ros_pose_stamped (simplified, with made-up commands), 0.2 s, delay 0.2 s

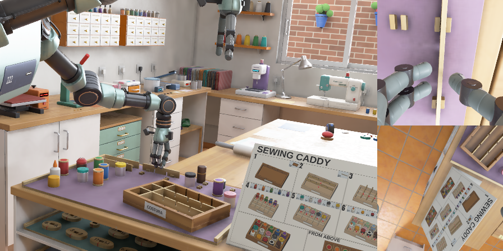R 624 3 1374, 0 0 -100, 0 100 0, 126, tips 0 -75 146, 12 74 147, -12 74 147. L 469 620 893, 0 0 -100, 47 88 0, 17, tips 0 18 146, 12 -17 147, -12 -16 147. Base. Camera 513 -1154 1436, 3 98 -21, 100 -1 7
right_pose: {position: {x: 0.6237, y: 0.0034, z: 1.3741}, orientation: {x: 0.000, y: -1.000, z: 0.001, w: 0.001}}
right_gripper: {position: 0.1261}
right_thumb: {thumb_x: 0.0000, thumb_y: -0.0749, thumb_z: 0.1456}
right_index: {index_x: 0.0115, index_y: 0.0736, index_z: 0.1467}
right_middle: {middle_x: -0.0115, middle_y: 0.0736, middle_z: 0.1467}
left_pose: {position: {x: 0.4689, y: 0.6200, z: 0.8932}, orientation: {x: 0.244, y: 0.970, z: 0.002, w: 0.002}}
left_gripper: {position: 0.0174}
left_thumb: {thumb_x: 0.0000, thumb_y: 0.0179, thumb_z: 0.1459}
left_index: {index_x: 0.0115, index_y: -0.0167, index_z: 0.1469}
left_middle: {middle_x: -0.0115, middle_y: -0.0165, middle_z: 0.1467}
base: {forward: 0.0000, left: 0.0000, turn_left: 0.000}

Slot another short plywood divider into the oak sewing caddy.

right_pose: {position: {x: 0.6240, y: 0.0034, z: 1.3738}, orientation: {x: 0.000, y: -1.000, z: 0.001, w: 0.001}}
left_pose: {position: {x: 0.4693, y: 0.6208, z: 0.8763}, orientation: {x: 0.243, y: 0.970, z: 0.002, w: 0.002}}
left_gripper: {position: 0.0054}
left_thumb: {thumb_x: 0.0000, thumb_y: 0.0119, thumb_z: 0.1459}
left_index: {index_x: 0.0115, index_y: -0.0107, index_z: 0.1469}
left_middle: {middle_x: -0.0115, middle_y: -0.0115, middle_z: 0.1467}
base: {forward: 0.0000, left: 0.0001, turn_left: 0.000}
